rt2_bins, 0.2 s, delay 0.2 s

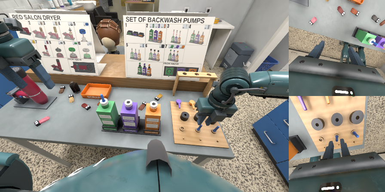R 364 -212 71, 0 -1 -100, 2 -100 1, 22. L 331 351 257, 1 0 -100, 6 -100 0, 76. Base. Head 5 46. Camera 109 7 465, 69 6 -72, 9 -100 0

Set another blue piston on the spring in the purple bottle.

0 128 128 118 128 129 128 203 128 128 128 128 128 128 78 128 128 128 128 128
